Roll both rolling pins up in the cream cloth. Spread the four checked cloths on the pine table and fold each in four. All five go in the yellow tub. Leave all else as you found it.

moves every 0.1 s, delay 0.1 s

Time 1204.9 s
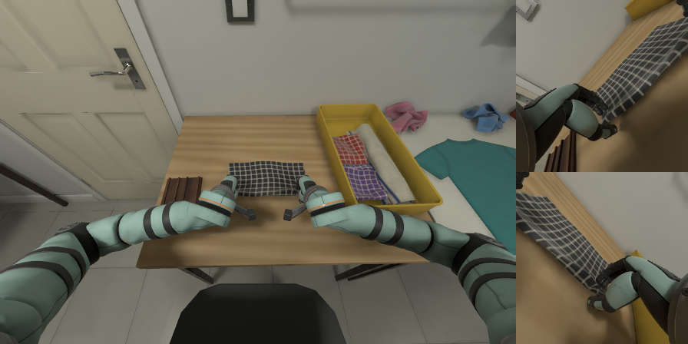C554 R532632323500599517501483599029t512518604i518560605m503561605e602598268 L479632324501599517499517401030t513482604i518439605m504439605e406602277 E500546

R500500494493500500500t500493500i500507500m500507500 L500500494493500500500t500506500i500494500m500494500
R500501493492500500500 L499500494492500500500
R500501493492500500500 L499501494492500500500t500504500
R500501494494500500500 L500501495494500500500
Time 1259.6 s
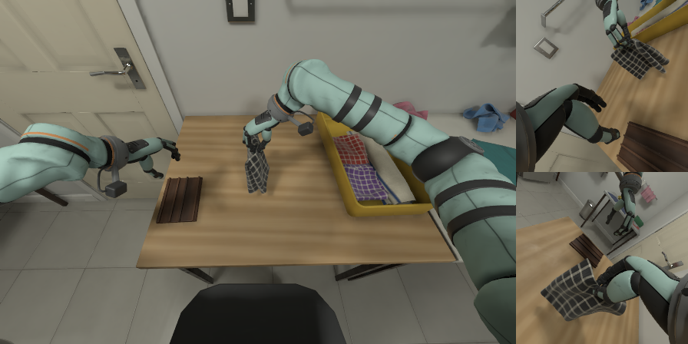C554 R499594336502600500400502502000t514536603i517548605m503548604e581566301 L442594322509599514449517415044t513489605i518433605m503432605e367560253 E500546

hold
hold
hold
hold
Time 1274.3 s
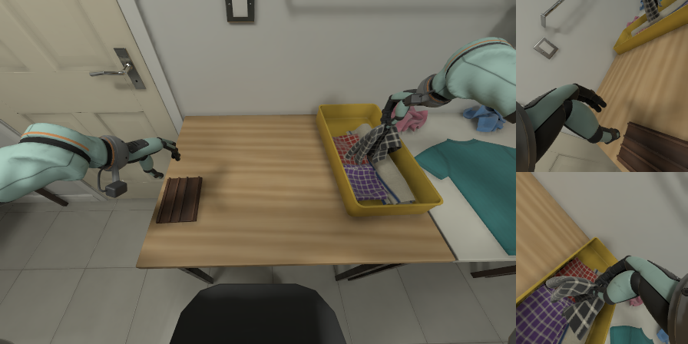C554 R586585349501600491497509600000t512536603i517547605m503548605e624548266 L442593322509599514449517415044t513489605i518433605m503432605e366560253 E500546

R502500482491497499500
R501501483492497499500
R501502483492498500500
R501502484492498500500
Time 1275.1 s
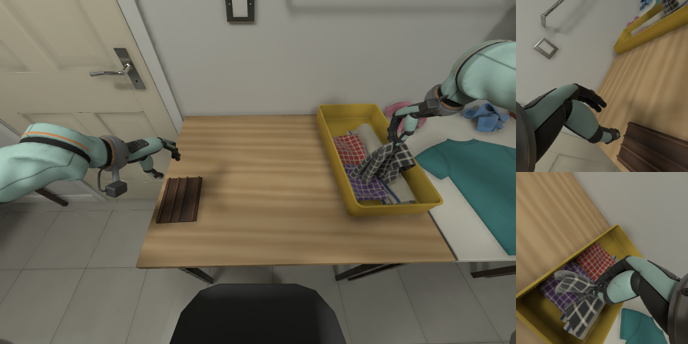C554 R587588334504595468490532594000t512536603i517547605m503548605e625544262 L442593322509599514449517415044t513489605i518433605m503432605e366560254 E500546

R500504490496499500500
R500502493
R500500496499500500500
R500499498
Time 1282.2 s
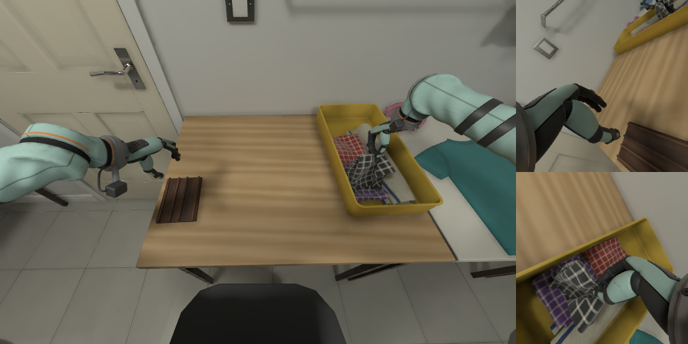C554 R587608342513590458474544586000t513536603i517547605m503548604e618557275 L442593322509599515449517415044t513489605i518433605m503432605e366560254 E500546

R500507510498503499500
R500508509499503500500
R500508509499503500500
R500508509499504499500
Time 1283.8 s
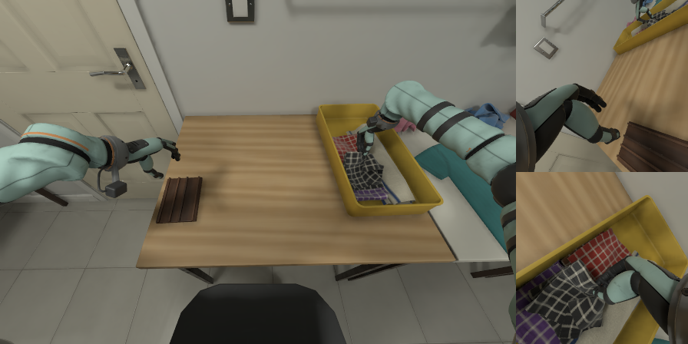C554 R587620355508587450488550586000t513536603i517547605m503548604e607564286 L442593322509599514449517415044t513489605i518433605m503432605e366560253 E500546

R499502504504500501500
R498505508508500501500
R499505506509500501500
R501503503508501501500
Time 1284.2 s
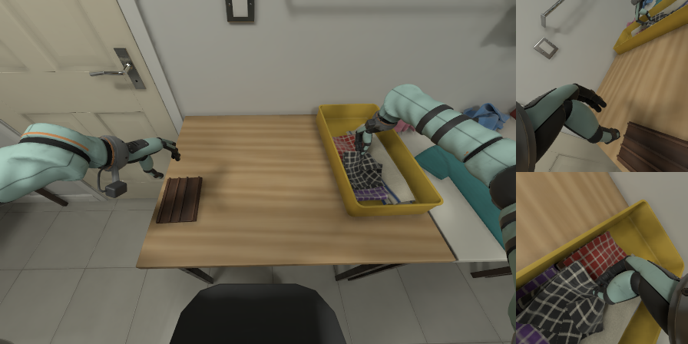C554 R587622357507590457487543589000t513536603i517547605m503548604e607565285 L442593322509599514449517415044t513489605i518433605m503432605e366560253 E500546

R501502501508501501500
R500501500508501501500
R500501501507501501500t503522489i499484493m500492497
R500500502506501501500t501506497i500494497m500498499
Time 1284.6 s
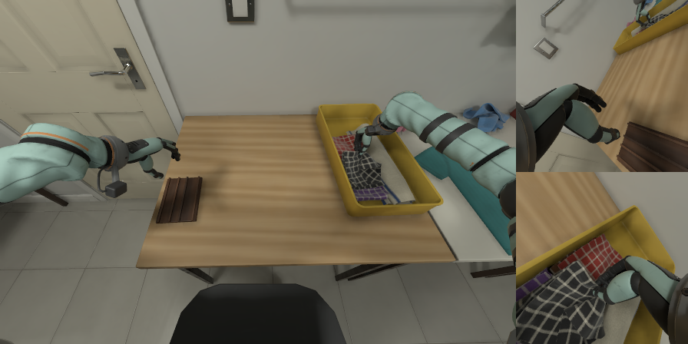C554 R587623359505595468488532594000t513536603i517547605m503548604e610567281 L442593322509599515449517415044t513489605i518433605m503432605e366560253 E500546

R500500502505501501500t500494501i501502500m500502501
R500500502505501501500t500493501i501503500
R500500502505501501500t500489502i501507501m501505501
R500500501505501501500t500494501i500504501m500503500
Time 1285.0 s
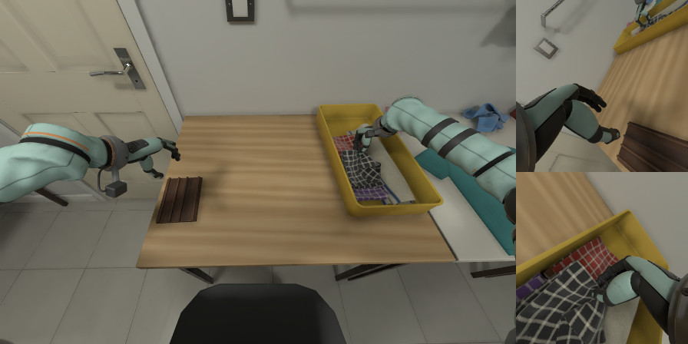C554 R587624361503597476489525596006t512531604i518549605m503550605e612568279 L442593322509599514449517415044t513489605i518433605m503432605e366560253 E500546

R500500501506501500500t500494500i500505500m500504500
R500499502506500500500t500499500i500501500m500502500
R500499502505500501500t500496500i500504500m500504500
R500499502505501501500t500498500i500502500m500502500
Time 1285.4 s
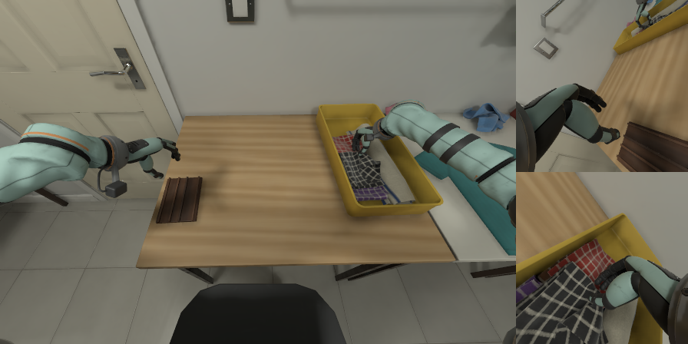C554 R587625362502599484490516598016t512525605i518554605m503554605e613569277 L442593322509599515449517415044t513489605i518433605m503432605e366560253 E500546

R500500502506501501500t500495500i500505500m500505500
R499500502506501501500t500498500i500502500m500502500
R499499502505501500500t500496500i500504500m500504500
R500498503505501500500t500498500i500502500m500502500
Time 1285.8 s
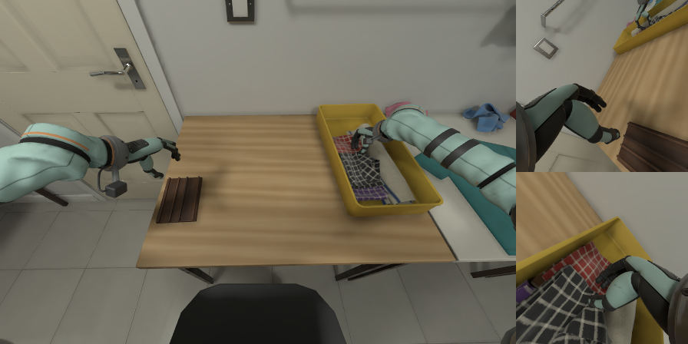C554 R587625364501600492491508599024t512521605i518558605m503558605e614571275 L442593322509599514449517415044t513489605i518433605m503432605e366560253 E500546

R500499503506501501500t500495500i500504500m500504500
R500498503506501501500t501498500i500502500m500501500
R500492503t501495500i500504500m500504500
R500486502t500498500i500502500m500502500
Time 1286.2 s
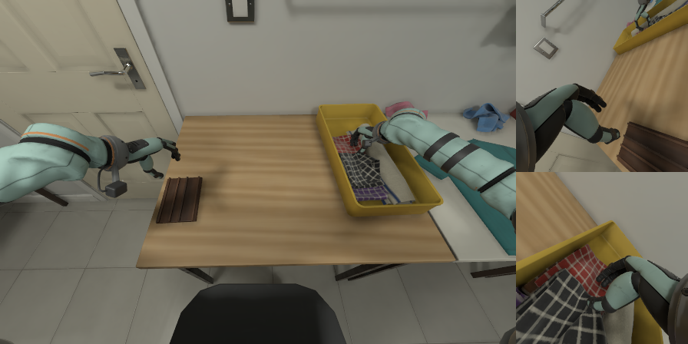C554 R587625366500600500493500600031t513518605i518561605m503561605e615572274 L442593322509599514449517415044t513489605i518433605m503432605e366560253 E500546

R500482500t500497500i500503500m500504500
R500479498m500502500
R500478498t500498500i500502500m500502500
R500480498t500498500
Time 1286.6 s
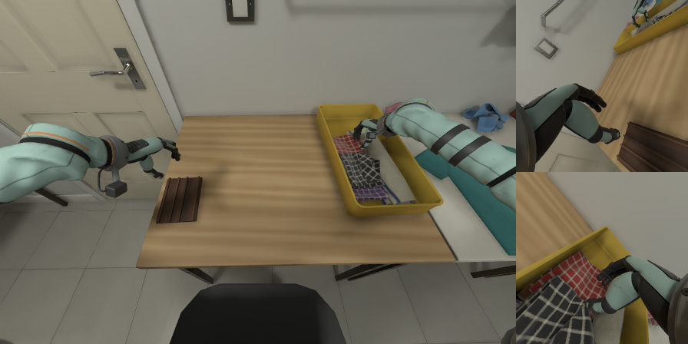C554 R587617366500600500493500600037t513515605i518564605m503564606e616569274 L442593322509599514449517415044t513489605i518433605m503432605e366560253 E500546

R500487498
hold
hold
hold
R503497495498501500500
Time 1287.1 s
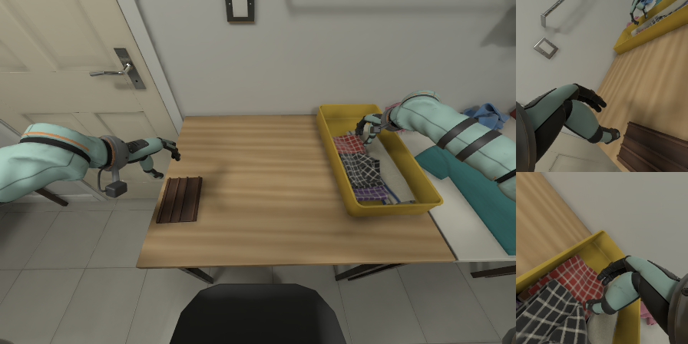C554 R587613366500600500493500600039t513513605i518565605m503565606e617566274 L442593322509599514449517415044t513489605i518433605m503432605e366560253 E500546

R507496490495501500500
R511496485493502499500
R513495482491503499500
R514494481490503500500
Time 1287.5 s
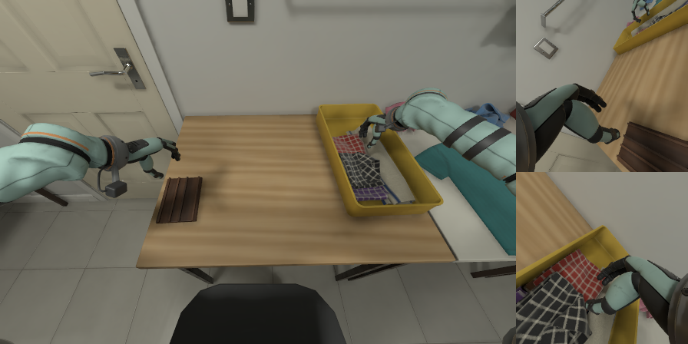C554 R590612362501600493495507600039t513513605i518565605m503565606e618564273 L442593322509599514449517415044t513489605i518433605m503432605e366560253 E500546

R514494481490502500500
R514495481490502500500
R513495482490503500500
R511495485492503499500
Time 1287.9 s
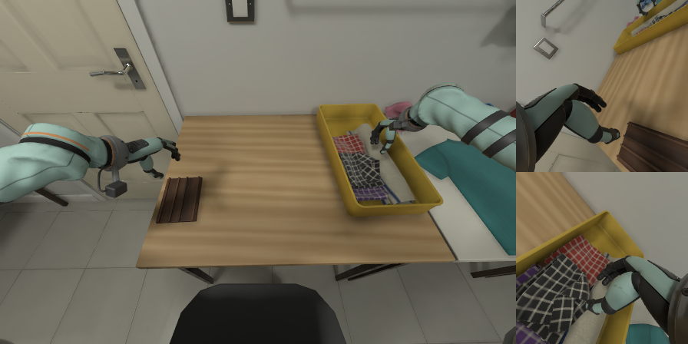C554 R595611354500598480498520598039t513513605i518565605m503565606e621560270 L442593322509599515449517415044t513489605i518433605m503432605e366560253 E500546

R508496489494501499500
R504497494
R501498498499500500500
R500499499
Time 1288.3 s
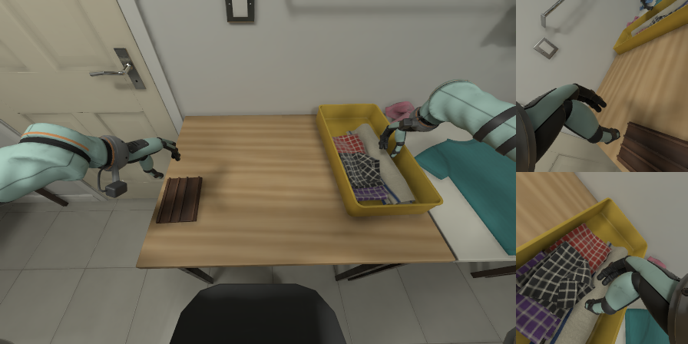C554 R599609348500595470501530595039t513513605i518565605m503565606e622557269 L442593322509599515449517415044t513489605i518433605m503432605e366560253 E500546

hold
hold
hold
R499498498504500500500
R499499498509500500500t500502500i500499500m500499500
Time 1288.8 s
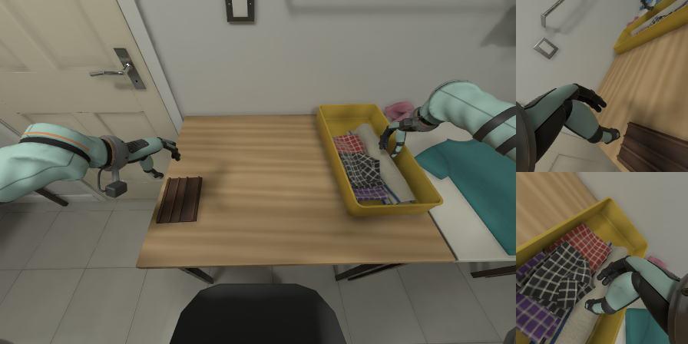C554 R599609348500595470501530595039t513513605i518565605m503565606e622557269 L442593322509599514449517415044t513489605i518433605m503432605e366560253 E500546

R499500497514499501500t500501500
R499501497516498501500
R499501497516498500500t500501500i500499500m500499500
R498503497516499500500
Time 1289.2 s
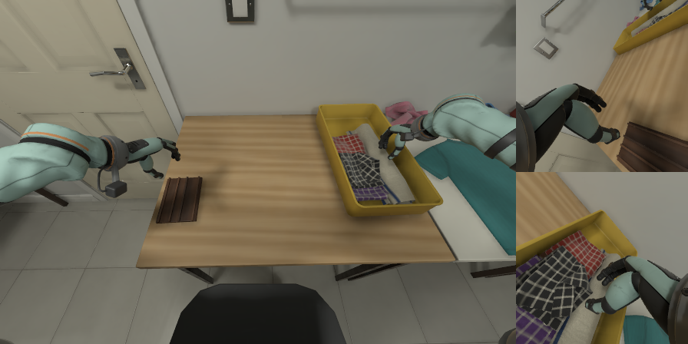C554 R599610349500600491499509600037t513514605i518564605m503564606e626557261 L442593322509599515449517415044t513489605i518433605m503432605e366560254 E500546

R497504497515498501500t500505499i499497499m500498499
R498504497514498501500t500502500i500499500m500499500
R498505497513499500500t500504500i500497500m500498500
R498506498512499500500t500499500i500500501m500499500
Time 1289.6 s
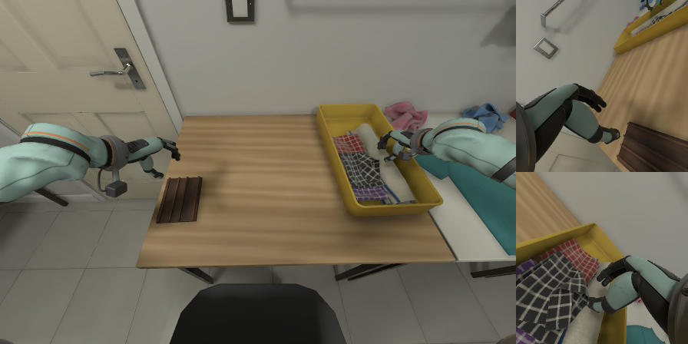C554 R598613348500599513497487599033t513517604i518562605m503563605e629558253 L442593322509599514449517415044t513489605i518433605m503432605e366560254 E500546

R498506498511498501500
R499506498510498501500i500501500
R498507499509499500500m500501500
R498508500508499500500
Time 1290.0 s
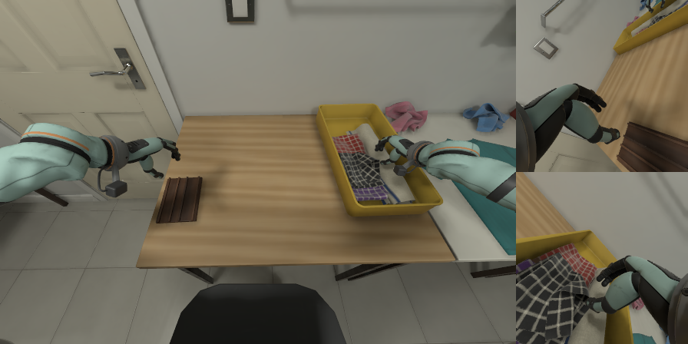C554 R597616349499596529495471595033t513516604i518562606m503562605e630563248 L442593322509599514449517415044t513489605i518433605m503432605e366560254 E500546

R498510501507499501500
R499511503506499500500
R499509503505499500500
R499506503
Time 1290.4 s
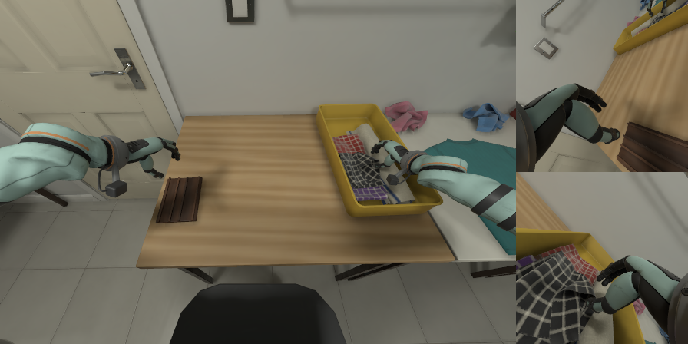C554 R597621350498592539493461592034t513516604i518562605m503563605e628572246 L442593322509599514449517415044t513489605i518433605m503432605e366560254 E500546

R499503501502500500500
hold
hold
hold
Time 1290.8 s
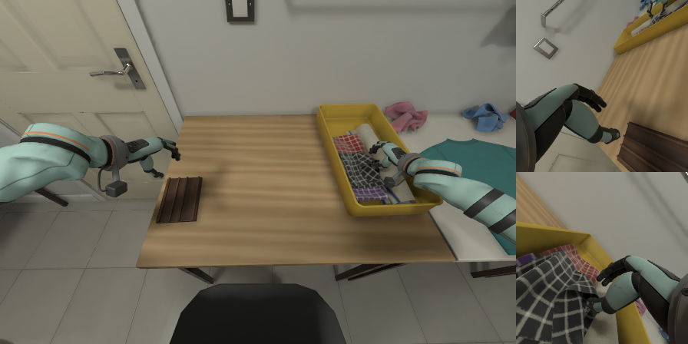C554 R596622351497591541493459591034t513516604i518562605m503563605e627576245 L442593322509599515449517415044t513489605i518433605m503432605e366560254 E500546

R500499501
R500501503
R500502504
R500502504i500499500
R500501505t500501500m500499500
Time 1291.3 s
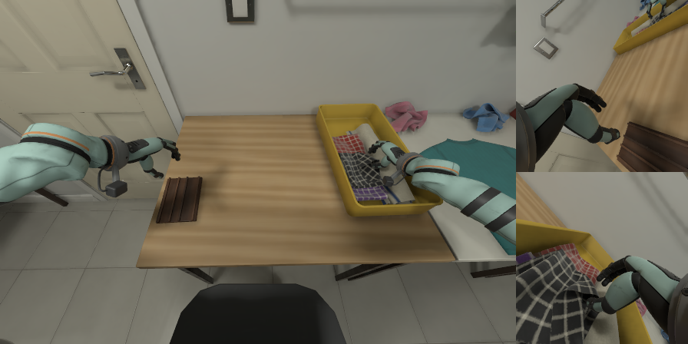C554 R596623352498591541493459591034t513516604i518562605m503563605e627576246 L442593322509599514449517415044t513489605i518433605m503432605e366560254 E500546

R499500505t500500501m501500500
R499499504t500504500i500497500m500499500
R499499504t500502500m500498500
Rt500505499i500497500
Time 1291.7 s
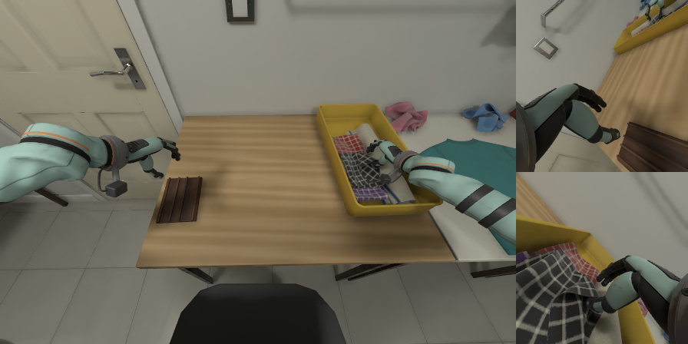C554 R596624355498591541493459591032t513517605i518561605m504562605e626577249 L442593322509599515449517415044t513489605i518433605m503432605e366560254 E500546

R500499499t501512497i500493498m500496499
R500499497t500503500i500497500m500496500
Rt500504500i500496500m500498500
R500498497t501511497i499491498m500495499
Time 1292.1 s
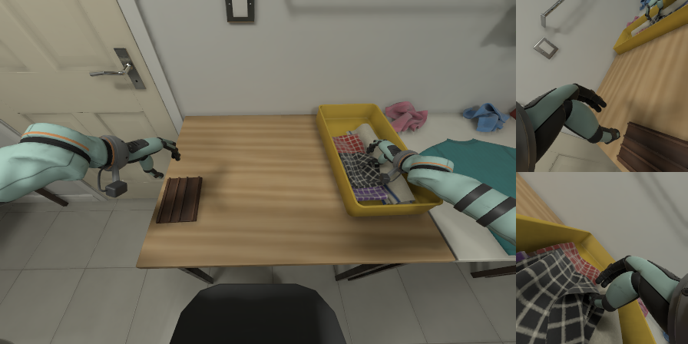C554 R596624355498591541493459591019t513525603i518555604m504559605e625578249 L442593322509599514449517415044t513489605i518433605m503432605e366560254 E500546

R500499497t500501501i500497500m500497500
Rt499500501i500498500m500496500
R499499498t499498502i501500502m500497501
R500499497t500502501i500498501m500496501
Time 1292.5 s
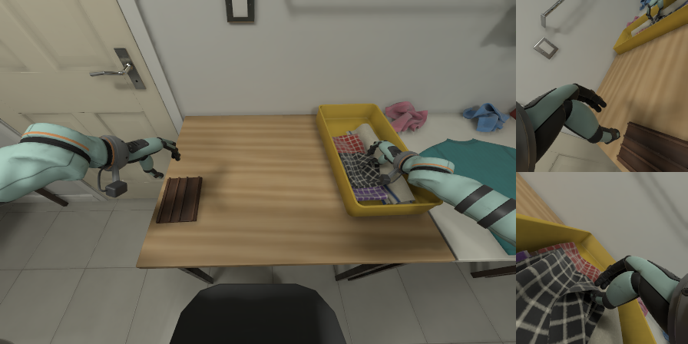C554 R596624355497591541493459591012t513528604i517551604m504555605e626578248 L442593322509599515449517415044t513489605i518433605m503432605e366560254 E500546

R500499497t500504500i500496500m500496500
R500499497t500504500i500494500m500495500
Rt500505500i500494500m500495500
Ri500495500m500495500
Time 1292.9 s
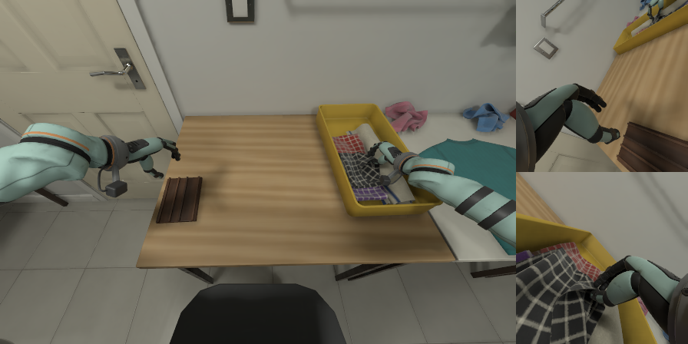C554 R596625354497591541493459591006t513530604i518548605m504550605e626578248 L442593322509599515449517415044t513489605i518433605m503432605e366560254 E500546

Rt500504500i500494499m500495500
Rt500505500i500494499m500495500
Rt500506500i500494498m500495500
Rt500507499m500494499
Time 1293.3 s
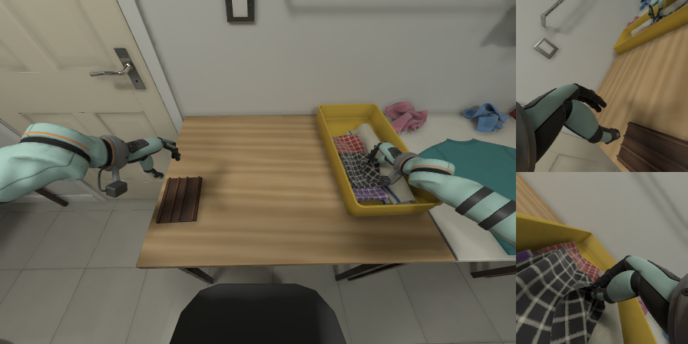C554 R596625354498591541493459591000t513533605i518544606m504544606e626578248 L442593322509599514449517415044t513489605i518433605m503432605e366560254 E500546

Rt501510497i499494498m500497499
Rt503523490i497486494m500493496
Rt505534482i496478489m501490494
Rt505538479i495476486m501488492
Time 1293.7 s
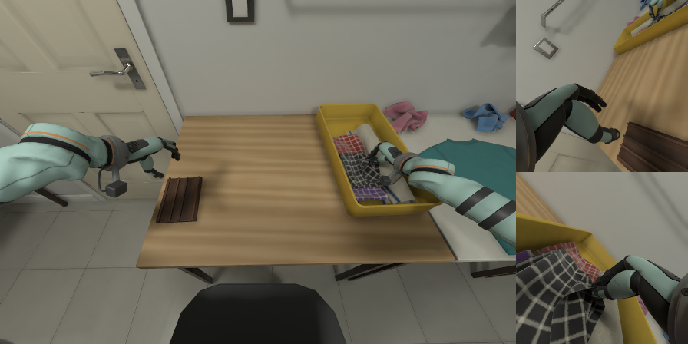C554 R596625354498591541493459591000t512535605i519542606m503541606e626578248 L442593322509599515449517415044t513489605i518433605m503432605e366560254 E500546

Rt506535480i494479488m502488493
Ri496479487
hold
hold
Ri496477487
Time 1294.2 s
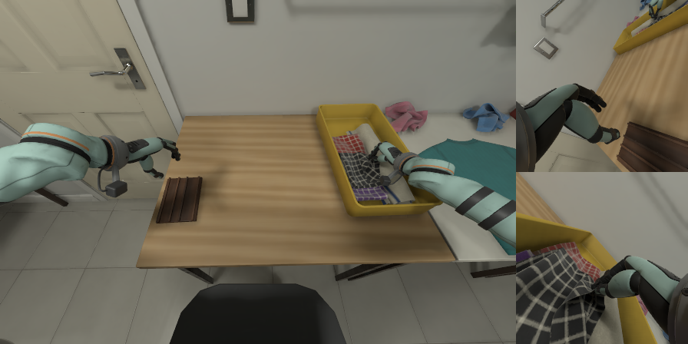C554 R596625354498591541493459591000t511540604i518541605m503543606e626578248 L442593322509599515449517415044t513489605i518433605m503432605e366560254 E500546

hold
hold
hold
hold
hold
hold
hold
hold
hold
hold
hold
hold
hold
hold
hold
hold
hold
hold
hold
Rm501485491
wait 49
Rt506530482
hold
hold
hold
hold
hold
hold
hold
hold
hold
hold
hold
hold
hold
hold
hold
hold
hold
hold
hold
hold
hold
hold
hold
R500496499500499500500
R501494499499498500500
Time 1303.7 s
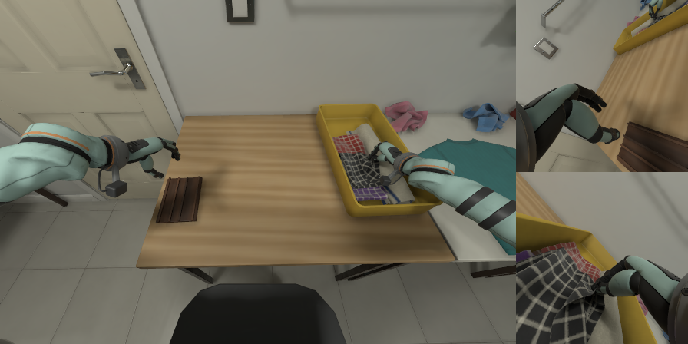C554 R596625354498591541493459591000t511543603i518540605m503544607e626578248 L442593322509599514449517415044t513489605i518433605m503432605e366560254 E500546

R502493500499497500500
R503492501499496500500
R504493502499495500500
R504494503499494500500
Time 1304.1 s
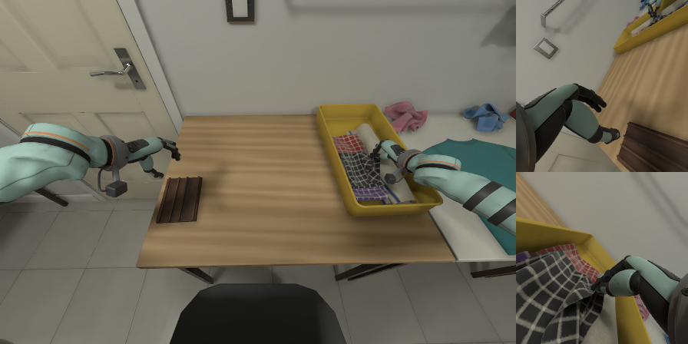C554 R597623354496592539489460591000t511543603i518540605m503544607e627572249 L442593322509599515449517415044t513489605i518433605m503432605e366560254 E500546

R505495503498492500500
R505495503498491500500
R505496503499491500500
R503497503499492500500
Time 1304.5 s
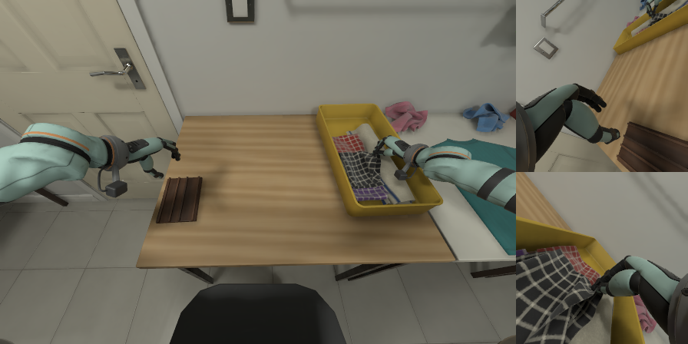C554 R599621356491593536478463590000t511543603i518539605m503544607e628561254 L442593322509599515449517415044t513489605i518433605m503432605e366560254 E500546

R504497503499494499500
R506498502498493499500
R505498503498492499500
R504499504498491498500
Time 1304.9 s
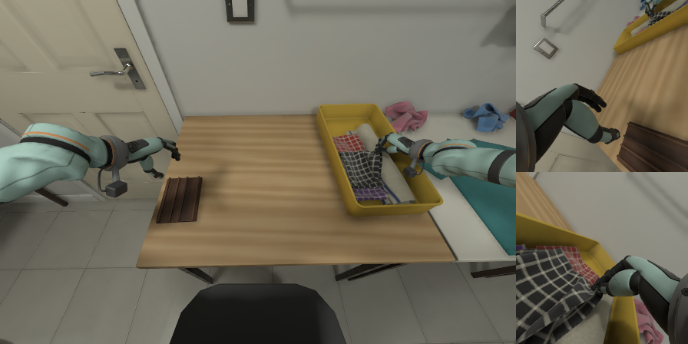C554 R601621358487593534468463587000t511543603i518539605m503544607e624545265 L442593322508599515449517415044t513489605i518433605m503432605e366560254 E500546

R504501504497490498500
R503501504497492499500
R502501503498495499500
R500500501499497499500
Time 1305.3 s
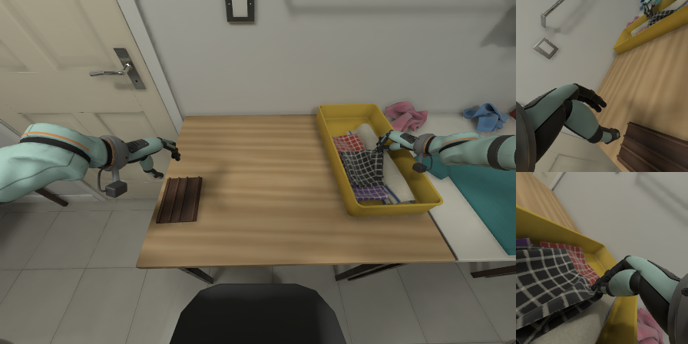C554 R603621360485594529456467583000t511543603i518539605m503545607e618540274 L442593322509599515449517415044t513489605i518433605m503432605e366560253 E500546

R500499499500499500500
hold
hold
hold
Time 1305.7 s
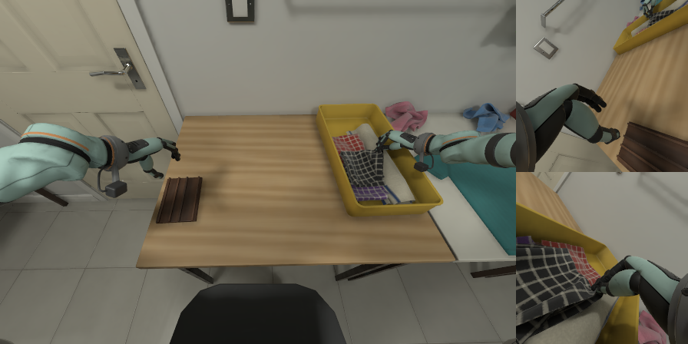C554 R603621361484595528454467583000t511543603i518539605m503545607e618540275 L442593322509599515449517415044t513489605i518433605m503432605e366560253 E500546

hold
hold
hold
hold
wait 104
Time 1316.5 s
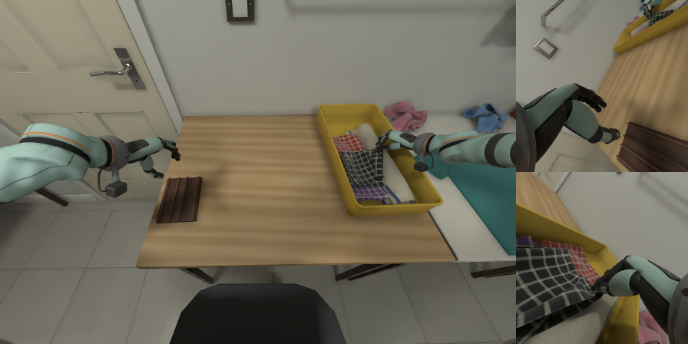C554 R603621361484595528454467583000t511543603i518539604m503545607e618540275 L442593322509599515449517415044t513489605i518433605m503432605e366560253 E500546

hold
hold
hold
hold
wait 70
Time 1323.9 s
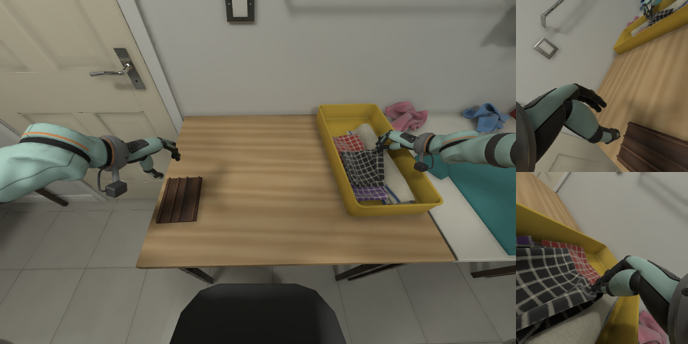C554 R603621361484595528454468583000t511543603i518538604m503546608e617540275 L442593322509599514449517415044t513489605i518433605m503432605e366560253 E500546

hold
hold
hold
hold
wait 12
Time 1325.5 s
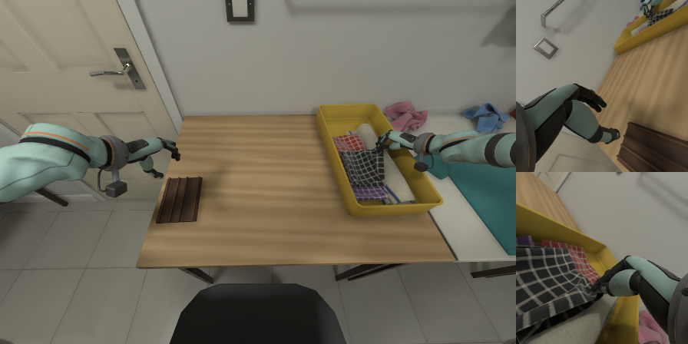C554 R603621361484595528454468583000t510543603i518538604m503547608e617540275 L442593322509599515449517415044t513489605i518433605m503432605e366560253 E500546

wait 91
Ri497481488
hold
hold
R499500499
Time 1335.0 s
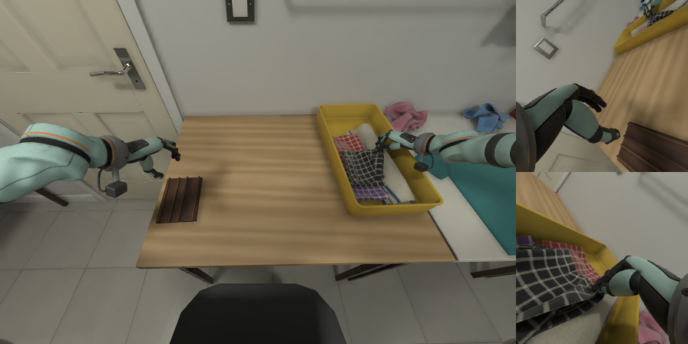C554 R603621361484595528454468583000t509544603i518537604m503547608e617540275 L442593322509599514449517415044t513489605i518433605m503432605e366560253 E500546

R499502499
R499503499
R499503499
R499502500t507522488i498485492m501484491
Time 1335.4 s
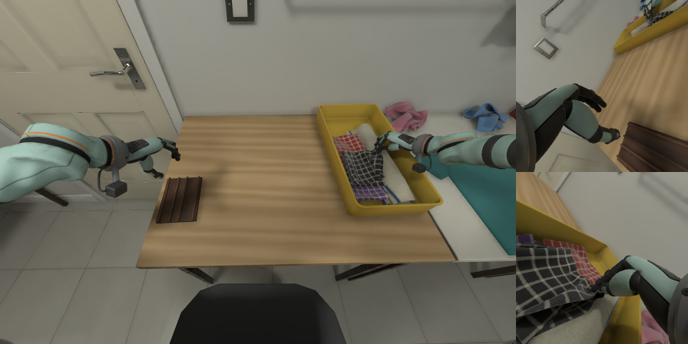C554 R603623361484595528454468583000t509544603i518537604m503547608e617541275 L442593322509599514449517415044t513489605i518433605m503432605e366560253 E500546

R499499501t505508496i499494497m500489494
R498497501t504490501i500509502m501500497
R498496501t505489502m502498497
R498497501t505485502i500511502m502500497
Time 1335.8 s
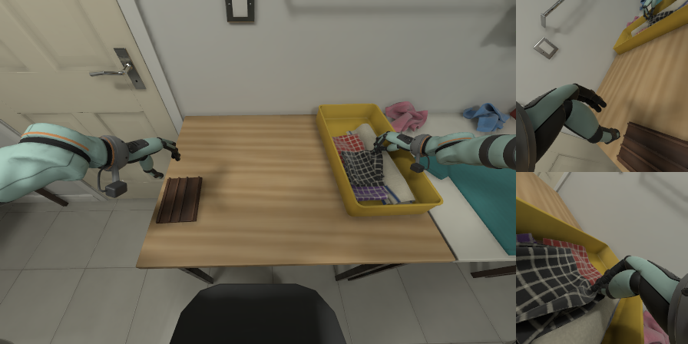C554 R603623361484595528454468583000t509542602i518540604m502548607e617542276 L442593322509599514449517415044t513489605i518433605m503432605e366560253 E500546

R499497502t506487502i500509501m501497497
R499497502t505485501i499511500m501503498
R498497501t501496501i500504500m500502500
R498497501t499495500i500505500m500508501
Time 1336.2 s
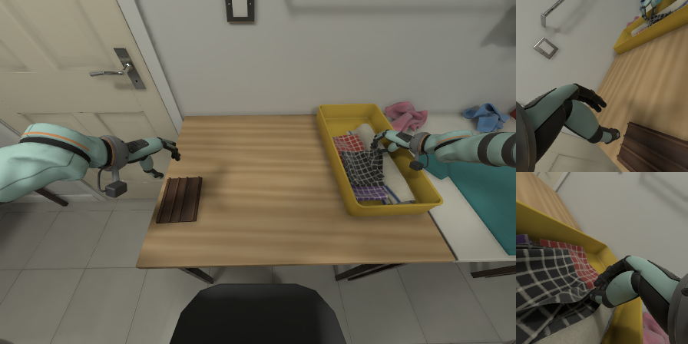C554 R602623363484595528454467583008t514528604i518550605m504547604e616541277 L442593322509599514449517415044t513489605i518433605m503432605e366560253 E500546

R498497501t498500500i500501500m500505501
R501496500t499494500i500506500m500509501
R505495499t499500500i500501500m500502500
R507493499t500494500i500506500m500506500
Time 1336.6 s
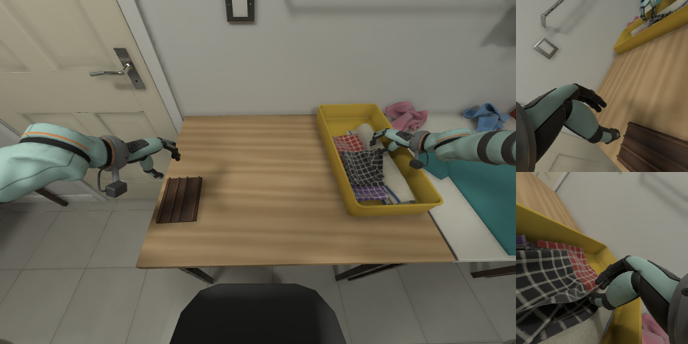C554 R602622363484595528454468583020t513523605i518556605m504556605e616541277 L442593322509599514449517415044t513489605i518433605m503432605e366560253 E500546

R507493499t500499500i500501500m500501500
R505492498499502499500t500494500i500506500m500506500
R504490497498503498500t500499500i500501500m500501500
R503489498498504499500t500495500i500504500m500505500
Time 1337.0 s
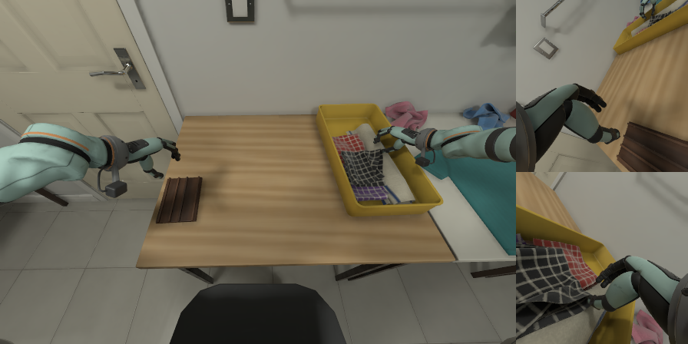C554 R605619363486595528455469584028t513519605i518560605m504560605e616539277 L442593322509599514449517415044t513489605i518433605m503432605e366560253 E500546

R503489498497505499500i500503500
R501492498
R500496499499501499500
R500498499
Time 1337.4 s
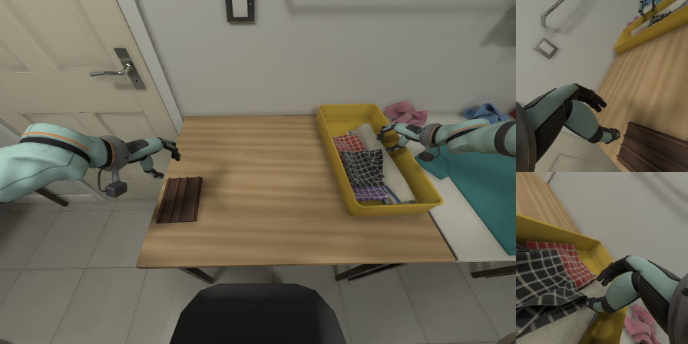C554 R606616363488596525459472587035t513516605i518563605m504563605e616535276 L442593322509599515449517415044t513489605i518433605m503432605e366560254 E500546

hold
hold
R499499499e504508496
Re508514492
Re509515491
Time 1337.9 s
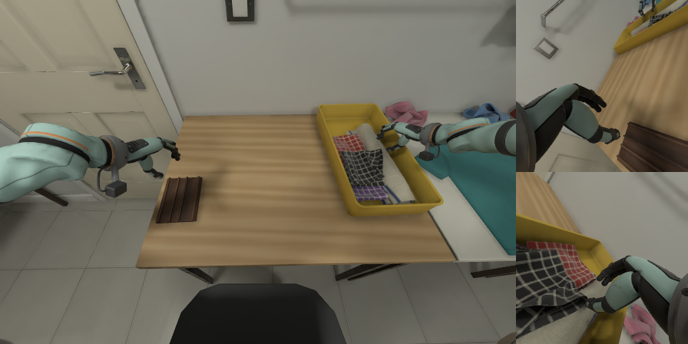C554 R606615362489596525459473587035t513515605i518563605m504564605e617535275 L442593322509599514449517415044t513489605i518433605m503432605e366560253 E500546

Re507512491
Re507516493
Re506514492
Re505514494
